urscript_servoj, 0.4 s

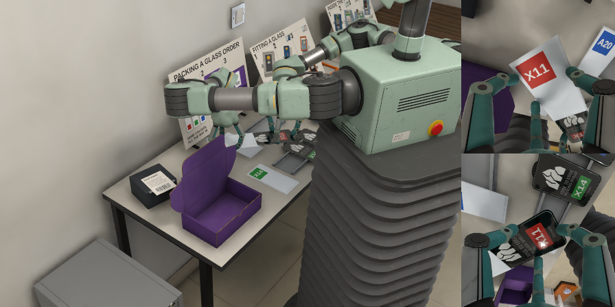R joints 85 -6 -111 82 -115 82 47, 435 111 135, -1 0 -100, -95 -32 1, 73, tips 0 -45 146, 37 21 146, -40 24 146. L joints 75 57 -96 106 -129 89 15, 451 316 136, 0 0 -100, 98 -17 0, 77, tips 0 58 146, 33 -25 146, -32 -25 146. Torso joints 491. Base. Camera -864 812 1134, 75 -29 -60, -37 -93 0
servoj([1.4874, -0.1096, -1.9422, 1.4242, -2.0035, 1.4232, 0.8167]) # right
rq_move(124) # right
set_thumb([0.000, -0.045, 0.146]) # right
set_index([0.037, 0.021, 0.146]) # right
set_middle([-0.040, 0.024, 0.146]) # right
servoj([1.3128, 0.9870, -1.6764, 1.8471, -2.2572, 1.5522, 0.2674]) # left
rq_move(116) # left
set_thumb([0.000, 0.058, 0.146]) # left
set_index([0.033, -0.025, 0.146]) # left
set_middle([-0.032, -0.025, 0.146]) # left
set_torso([0.491])
set_base([0.000, 0.000, 0.0000])

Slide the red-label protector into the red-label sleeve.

servoj([1.4811, -0.1409, -1.9387, 1.3749, -1.9944, 1.4234, 0.7937]) # right
rq_move(150) # right
set_thumb([0.000, -0.037, 0.145]) # right
set_index([0.027, 0.016, 0.144]) # right
set_middle([-0.027, 0.016, 0.144]) # right
rq_move(143) # left
set_thumb([0.000, 0.045, 0.146]) # left
set_index([0.029, -0.017, 0.144]) # left
set_middle([-0.027, -0.016, 0.144]) # left
set_base([0.000, 0.000, -0.0002])
